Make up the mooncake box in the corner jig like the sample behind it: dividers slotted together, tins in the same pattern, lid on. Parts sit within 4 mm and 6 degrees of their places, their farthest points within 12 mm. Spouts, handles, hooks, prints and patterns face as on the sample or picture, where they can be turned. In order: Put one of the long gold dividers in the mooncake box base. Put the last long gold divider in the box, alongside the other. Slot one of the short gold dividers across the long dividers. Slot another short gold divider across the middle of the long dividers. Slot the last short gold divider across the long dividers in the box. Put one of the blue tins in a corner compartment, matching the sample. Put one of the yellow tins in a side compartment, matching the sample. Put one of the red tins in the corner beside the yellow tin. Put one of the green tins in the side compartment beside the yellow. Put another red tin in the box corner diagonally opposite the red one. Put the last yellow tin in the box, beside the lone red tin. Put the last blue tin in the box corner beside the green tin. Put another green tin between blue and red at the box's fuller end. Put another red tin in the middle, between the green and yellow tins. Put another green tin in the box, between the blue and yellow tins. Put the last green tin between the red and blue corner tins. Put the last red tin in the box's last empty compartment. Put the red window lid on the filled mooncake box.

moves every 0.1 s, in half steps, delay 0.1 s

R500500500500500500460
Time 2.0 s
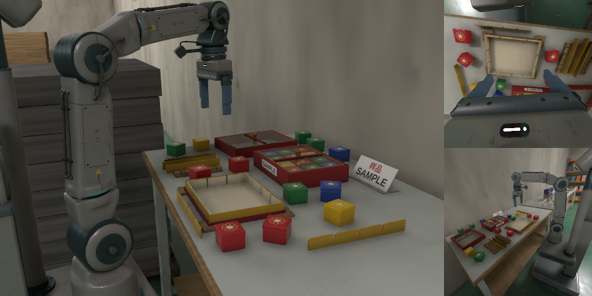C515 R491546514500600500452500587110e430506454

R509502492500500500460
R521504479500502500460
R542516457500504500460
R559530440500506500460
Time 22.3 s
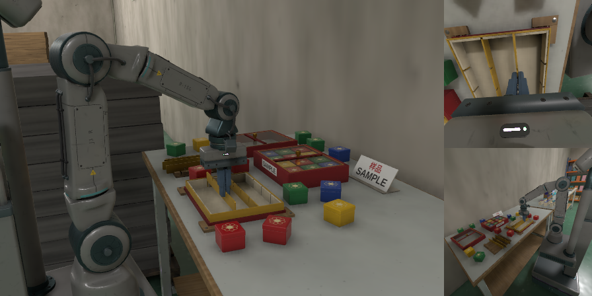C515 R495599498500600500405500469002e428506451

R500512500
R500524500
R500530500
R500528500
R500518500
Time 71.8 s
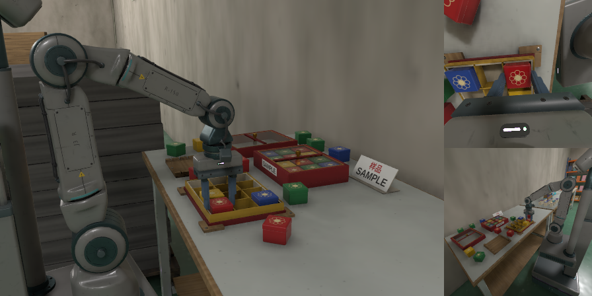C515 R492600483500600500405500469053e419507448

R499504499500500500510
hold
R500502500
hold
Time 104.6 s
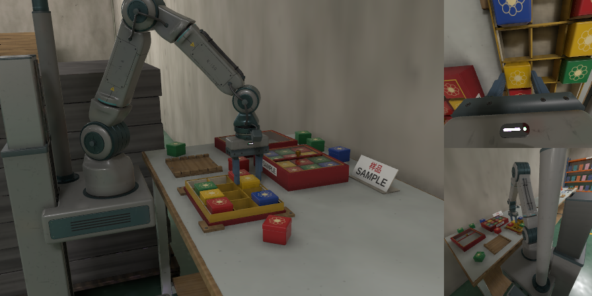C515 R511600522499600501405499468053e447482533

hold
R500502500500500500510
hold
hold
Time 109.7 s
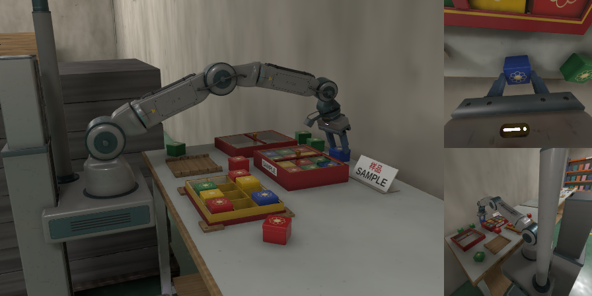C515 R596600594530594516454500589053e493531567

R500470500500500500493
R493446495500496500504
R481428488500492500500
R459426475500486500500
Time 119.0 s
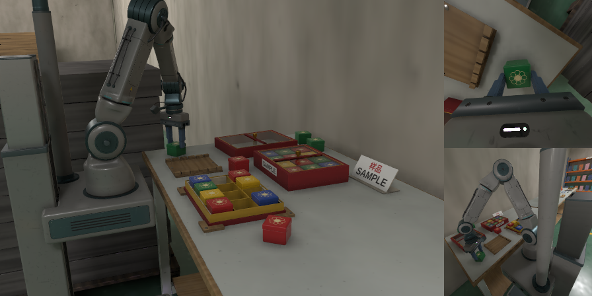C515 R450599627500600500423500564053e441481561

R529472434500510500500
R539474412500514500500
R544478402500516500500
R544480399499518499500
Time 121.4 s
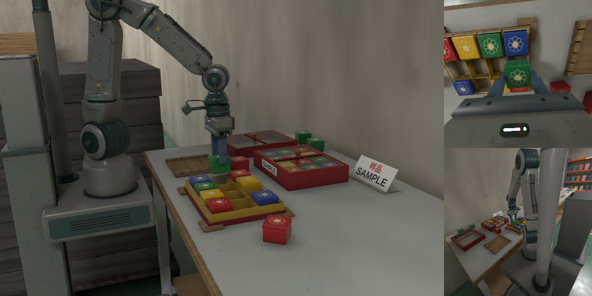C515 R491586532500600499468500595053e421474540

R500514500503502500500
R501528499
R501540499
R503540500
R500538500e525508477
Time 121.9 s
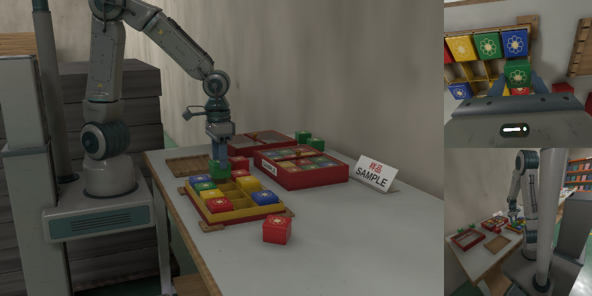C515 R491592532500600501469499595053e426475538

R500536500
R499532499
R500526503
R500516500
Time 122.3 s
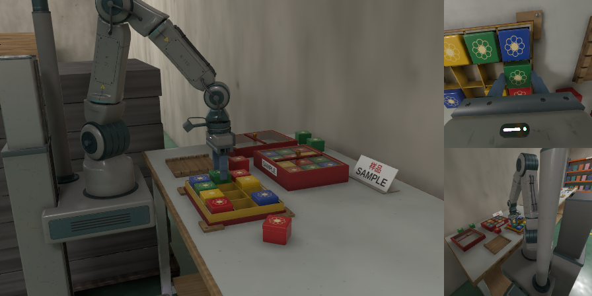C515 R491599532500600501469499595053e431477534

hold
hold
R500502500500500500510
hold
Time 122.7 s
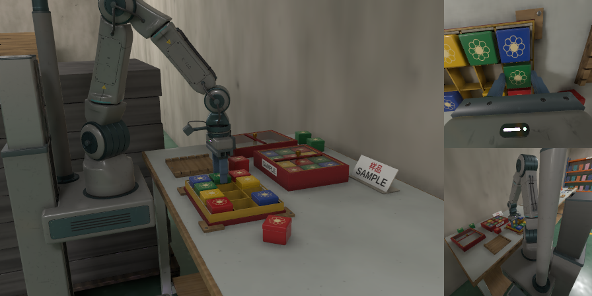C515 R491600532500600501469499595054e432477533

hold
hold
R500496500
R500482500
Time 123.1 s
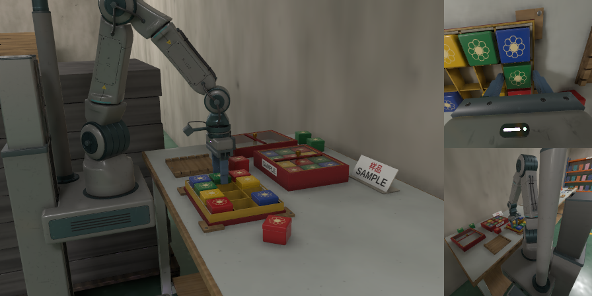C515 R491600532500600501469499595063e432477534

R501466504
R508458527500498500500
R519460555500496500507
R531468583500492500500
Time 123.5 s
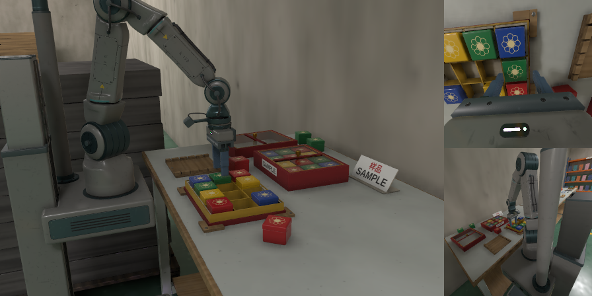C515 R493593537500600501468499595070e427476537

R534476598500492500500
R537484608500492500500
R539490610500492500500
R538500606500490500500
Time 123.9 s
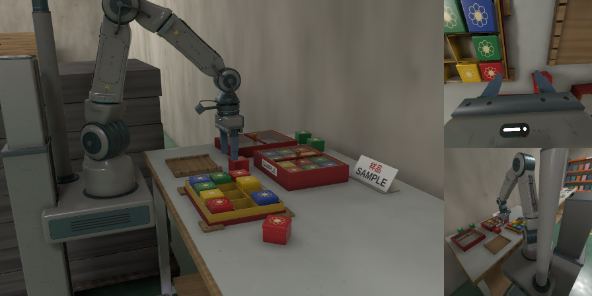C515 R501589558500600500462500593070e433477539

R533510597500492500500
R524522572500494500500
R514526543
R506518516501498499500
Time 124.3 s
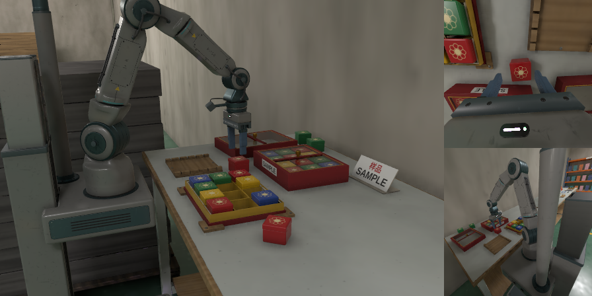C515 R506592573499600499458500591070e444480541

R501506504
hold
hold
hold
R501512499
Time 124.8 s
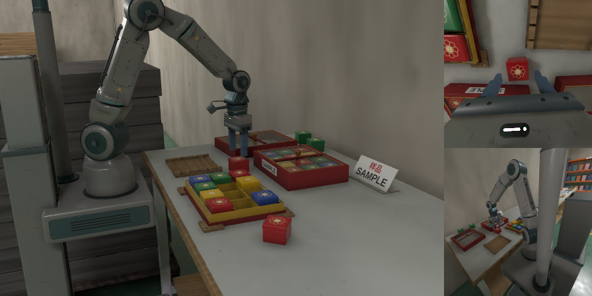C515 R506593574500600500458500591070e445481541

R500524500
R500528500
R500524500
R500516500
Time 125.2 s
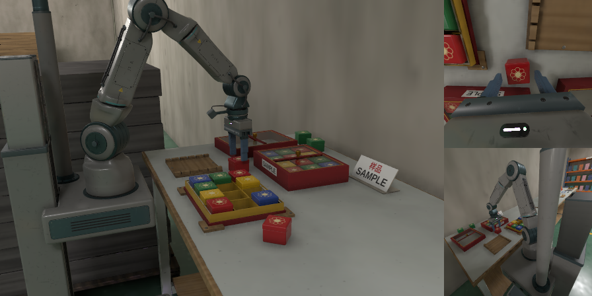C515 R506598574500600500458500591070e448482541

R500508500
R500502500
hold
R500500500500500500478
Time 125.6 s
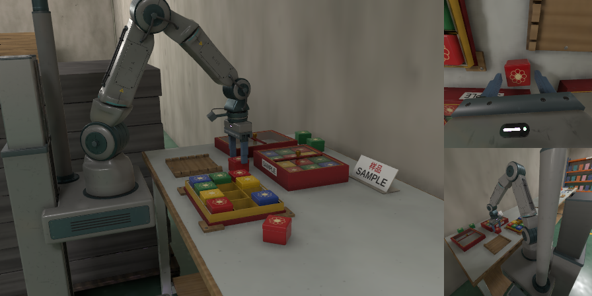C515 R507599574500600500457500591070e449482541

hold
hold
hold
R500490497
R499470496500502500493
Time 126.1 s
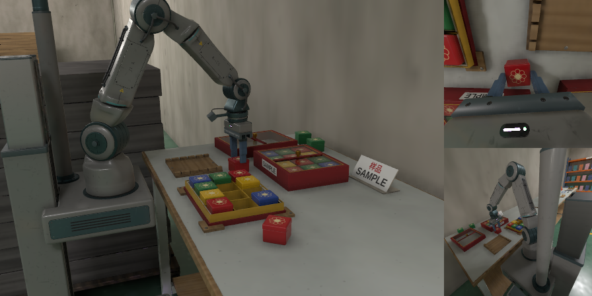C515 R506599574500600500457500591053e448482541

R496450480500502500504
R492438451500502500500
R488442423500504500500
R483454403500506500500
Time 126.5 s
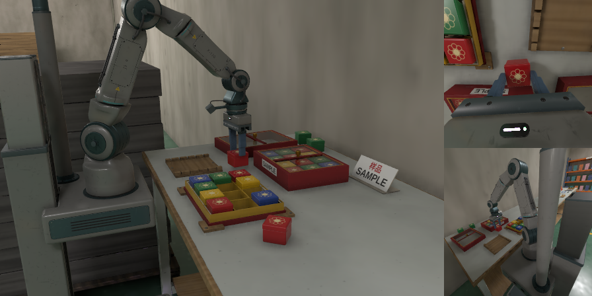C515 R505589567500600500459500591053e437478540

R481468394499506501500
R481478388499506501500
R480486387500508500500
R480492387500508500500
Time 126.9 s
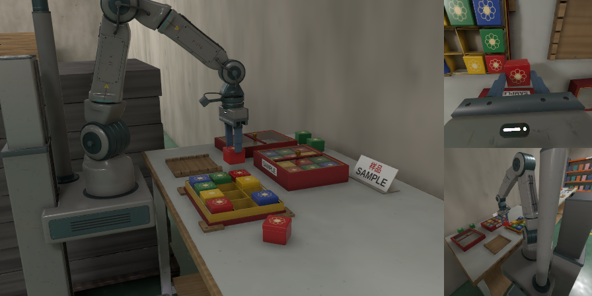C515 R501583546500600500463500593053e427475539

R481496391500506500500
R482502396499506501500
R485508411
R488512436497504500500
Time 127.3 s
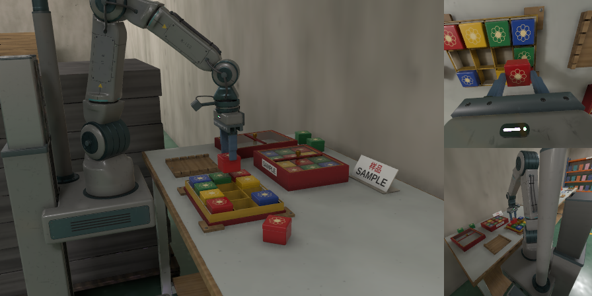C515 R497583524500600501468499595053e425475536

R494510463
R498506486
hold
hold
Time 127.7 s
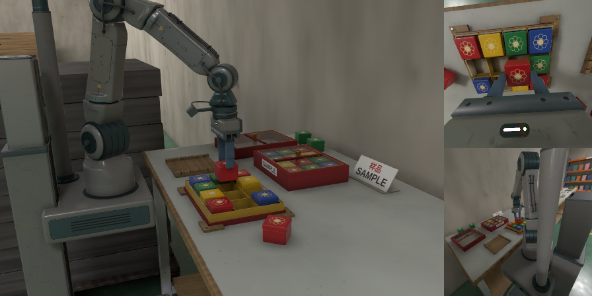C515 R496584517500600500469500595053e426475535

hold
hold
R500516500503500500500
R500534500e517504477
R500544500
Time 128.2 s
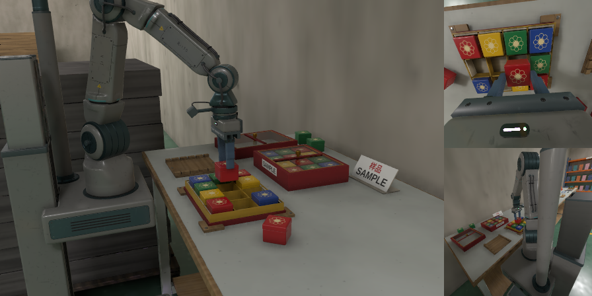C515 R496587517500600501469499595053e428476533

R500542500
R499538501
R500534500
R500520500
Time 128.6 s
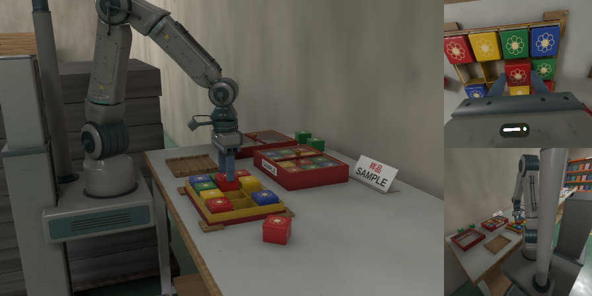C515 R496595517500600501469499595053e432478529

R500508500
hold
hold
R500500500501500499510
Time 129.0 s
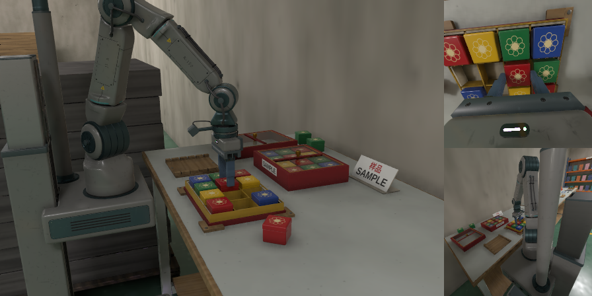C515 R496597517500600501468499595053e433478529

R500498500501500499506
R500498500500500500500
hold
hold
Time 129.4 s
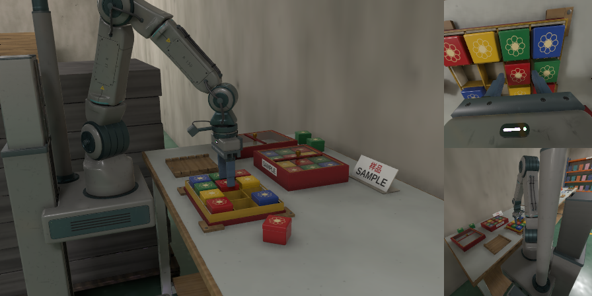C515 R496597517500600501469499595059e433478529

R502488506
R509478516501500499500
R523476544502502496500
R538482570502502490511
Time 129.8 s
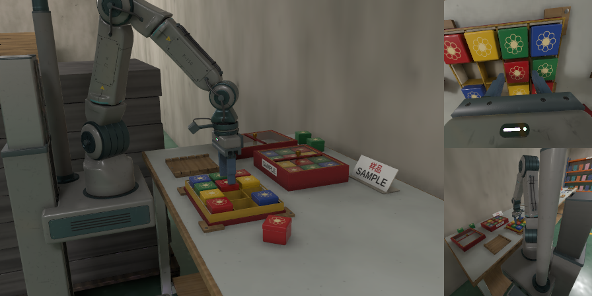C515 R497594519501600501469499595059e432477531

R553488592503502489500
R556490603505504488500
R558492604505504488500
R559494605504504486500
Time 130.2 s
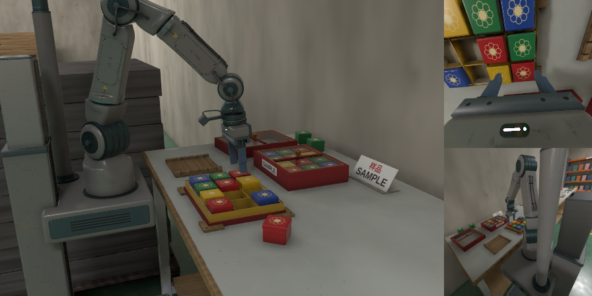C515 R508591538509600503471499596070e435478534

R558496604505504488500
R559496605505504488500
R558496604505504488500
R559496605504504486500
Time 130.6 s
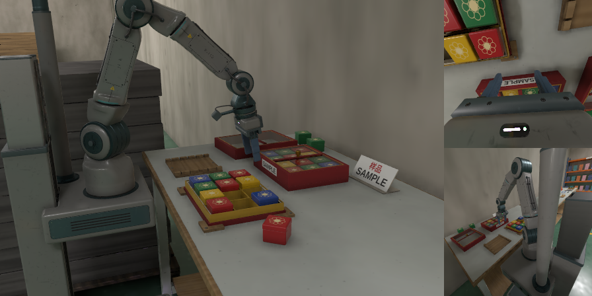C515 R520591559517598506474499596070e443480538

R558496604504504486500
R559498605502502487500
R558498604502504487500
R559498605505504488500
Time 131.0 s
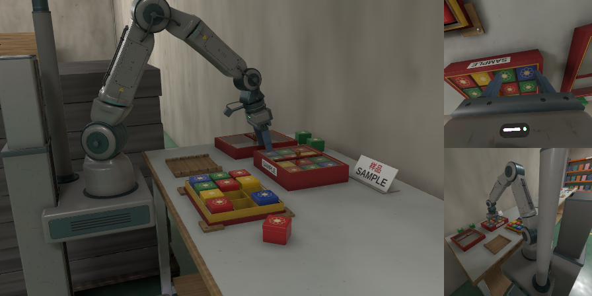C515 R532590581526596506476500597070e453484547

R558498604505504488500e545528545
R559498603504504486500e544532549
R558498604504504486500
R556498605504502486500
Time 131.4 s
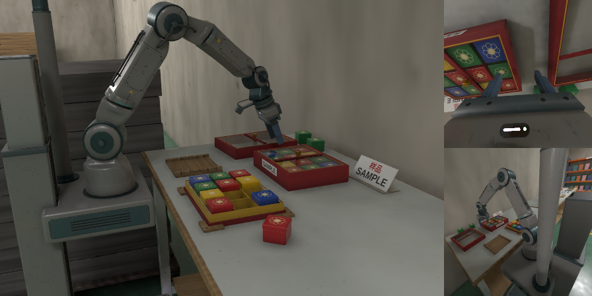C515 R544590602535593508479500598070e462491557

R558500604504502486500
R559500603502504487500
R558500604502504487500
R558500604502504485500
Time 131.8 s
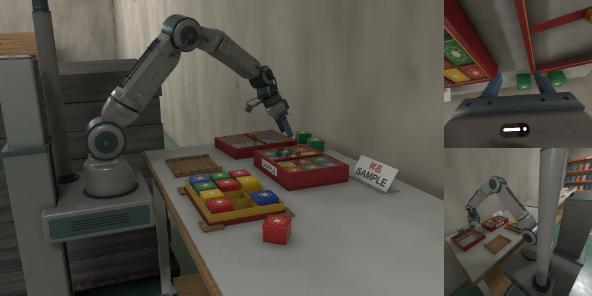C515 R556590623543590508481500598070e469501571

R558502601502504485500
R558502601504504486500
R557504597502504487500
R553506590502502487500
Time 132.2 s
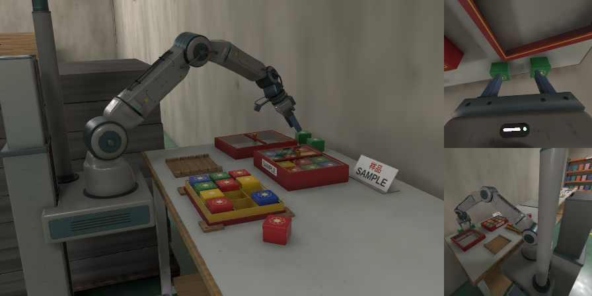C515 R568590644551585509484500599070e475516587

R540508572502502490500
R528506547502502493500
R514502522
hold
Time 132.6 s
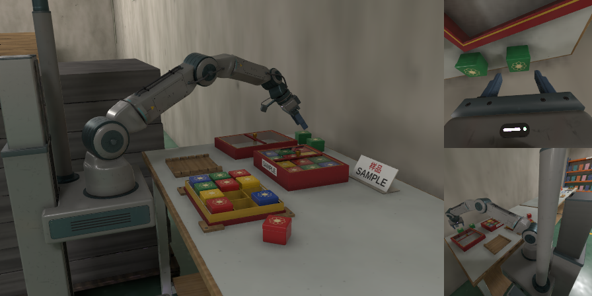C515 R576592657556582508486500599070e478528595

R501500499
hold
hold
hold
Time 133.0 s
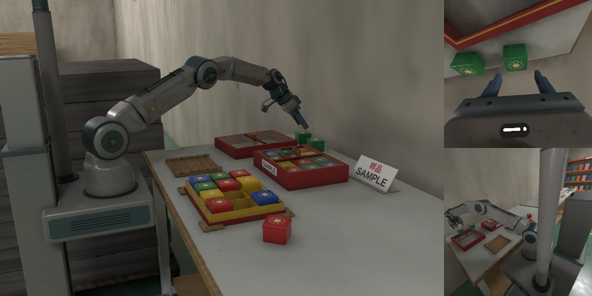C515 R576592658556582508486500599070e478528595

hold
R503512497
R506528495500498500500
R506538495
R503534497
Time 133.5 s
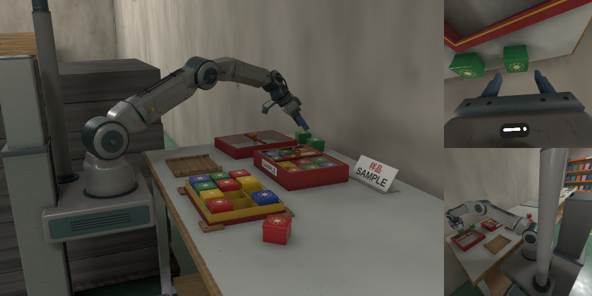C515 R577595657556582509485500599070e479530595

R499522501
R499512501
hold
hold
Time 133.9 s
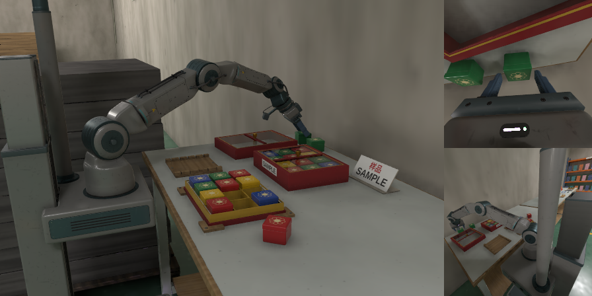C515 R577600657556582509485500599070e479531595

R500500500500500500478
hold
hold
hold
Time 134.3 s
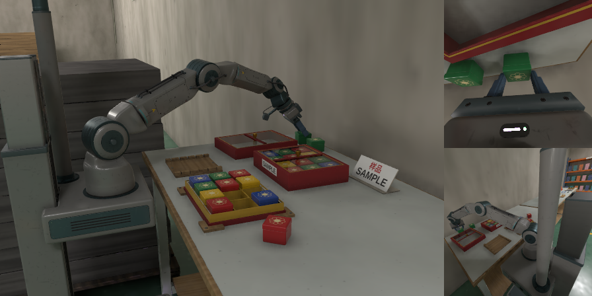C515 R577600657556582509485500599053e479531595

R499496499
R499480496500502500493
R496458490500504500504
R485442462500510500500
R474438432500518500500
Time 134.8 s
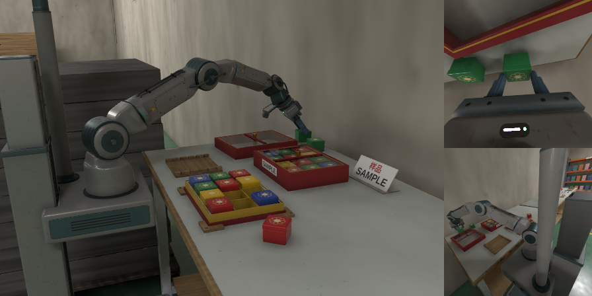C515 R576594656557582508487500599053e477525594

R467442406500524500500e462404454
R461458396500526500500e458410452
R458472390500530500500
R456478387499532501500
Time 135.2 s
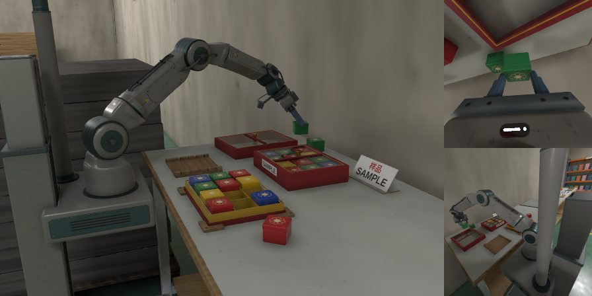C515 R569584636558582499503500600053e468507585

R456482387499530501500
R457486386499530501500
R457488386500530500500
R456490387500532500500
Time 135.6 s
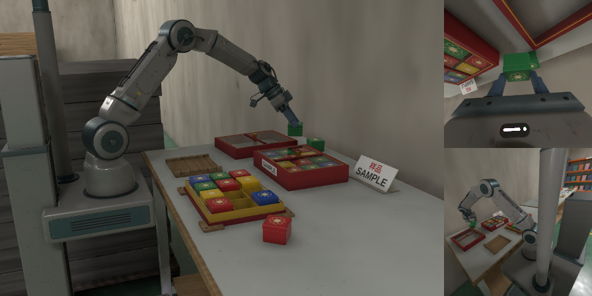C515 R560581613556582486524500597053e458495578

R456494387499532501500
R456494387499532501500
R456496387500530500500
R454498385500530500500
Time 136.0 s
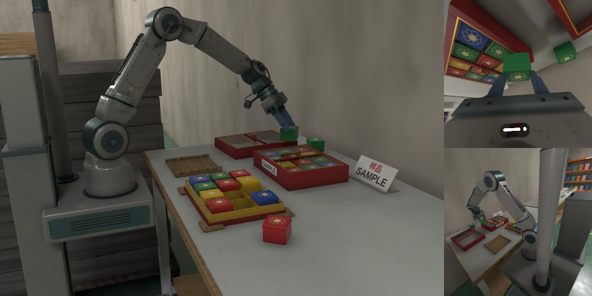C515 R551580590551582474545500589053e450488571

R454500385500530500500
R456500387499532501500
R454500385499532501500
R454502385499530501500
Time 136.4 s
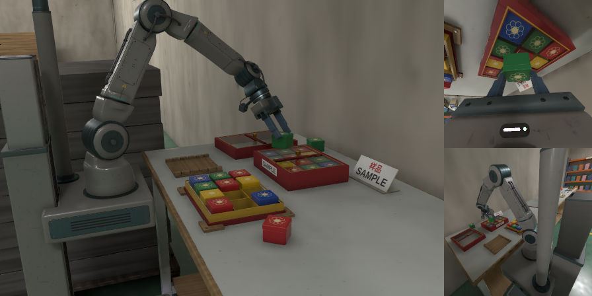C515 R541579567545582464563500577053e444483565

R454504388500530500500
R454504388500530500500
R454504388500530500500
R453506387500530500500
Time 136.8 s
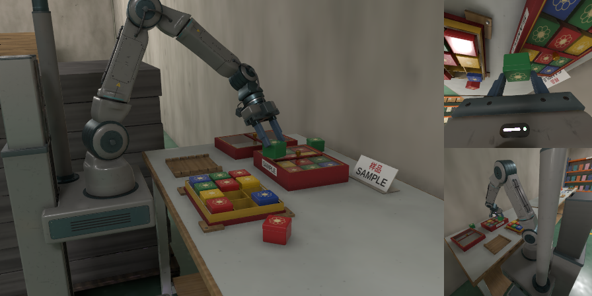C515 R532580544536582455578500563053e440480559

R453508387500532500500
R454510388499532501500
R457510394499530501500
R459510403500526500500
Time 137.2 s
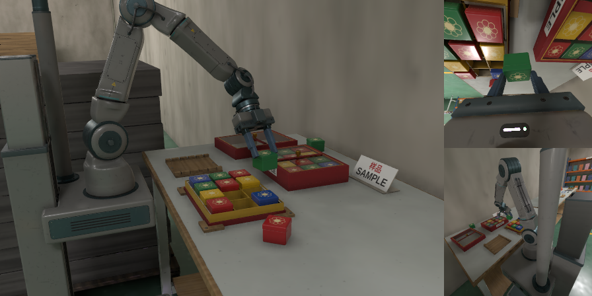C515 R522582521525582448590500544053e438479554

R468510424500520500500e504498478
R478512448500514500500
R490508474
hold
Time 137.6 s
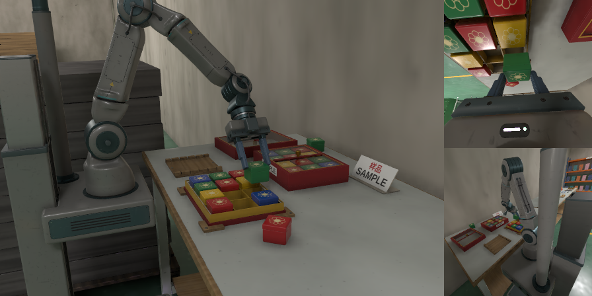C515 R516585507518582446595500532053e439479551

R500498500
hold
hold
R500514497500502503500
R500528494
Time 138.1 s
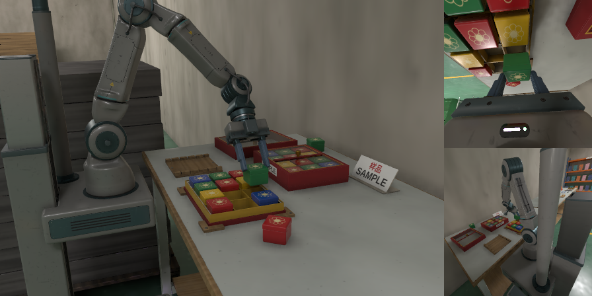C515 R516585506518582446595500531053e440479551

R500538494
R499538499
R499536501
R501534501
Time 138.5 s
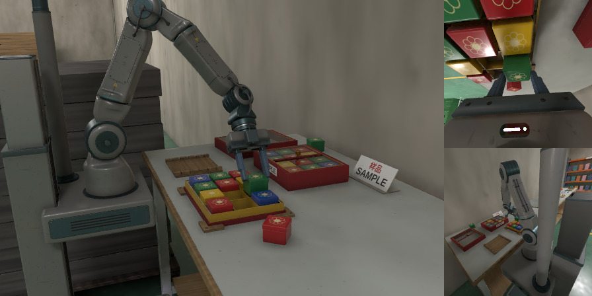C515 R516593506517582445595501531053e446482554

R500530500
R499526499
R500516500
R500506500
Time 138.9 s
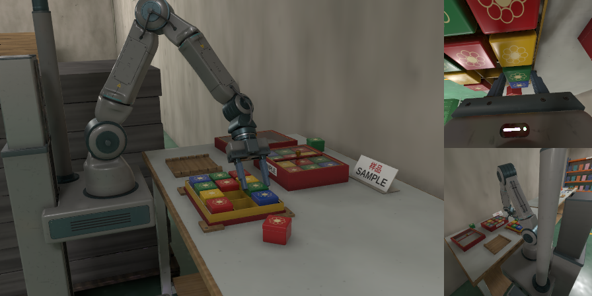C515 R516598506517582445595501531053e450484555

hold
hold
R500502500500500500510
hold
hold
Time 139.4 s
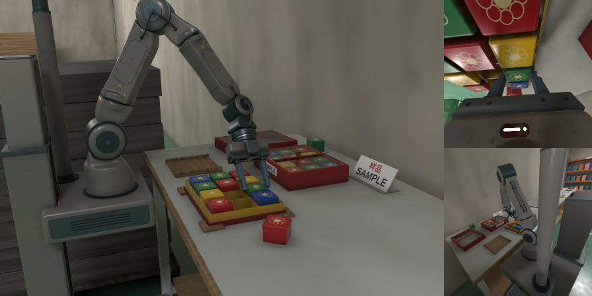C515 R516598506517582445595501531063e450484556

hold
R500488500
R501470501
R509454516501494501507
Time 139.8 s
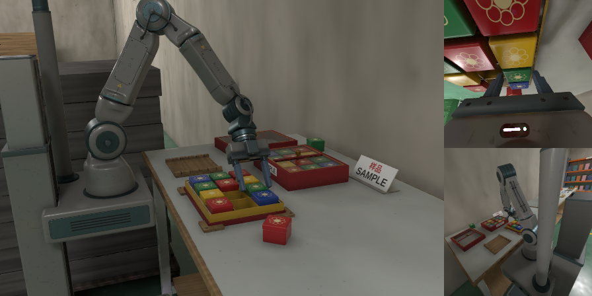C515 R516597506517582445595501531063e449483555

R523450541503486503500
R540456569504478502500
R551468591504470502500
R558478604505466503500
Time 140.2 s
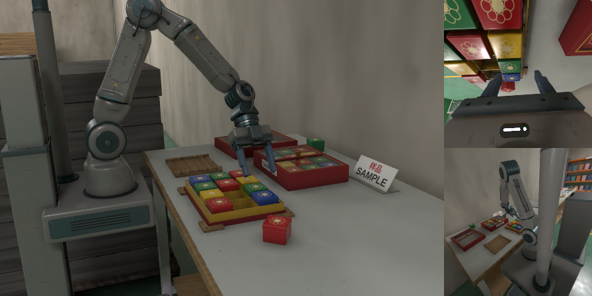C515 R521588516522583449591501541070e443480554

R560486610505464503500
R562492608505464503500
R562496608505462503500
R560498610505462503500
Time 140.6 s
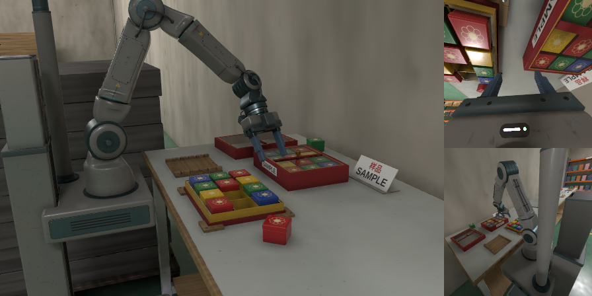C515 R534585538531586459578502563070e446482557

R560498610507464505500
R560500610507464505500
R560502610504464504500
R557504610504462504500
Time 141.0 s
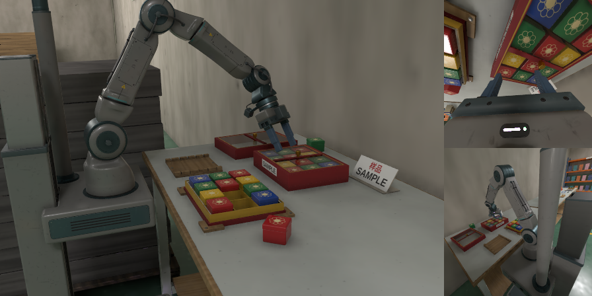C515 R546585560537588472559501581070e453486561

R557504610504462504500
R557504607504464504500
R559506608502464506500
R557508610502464506500
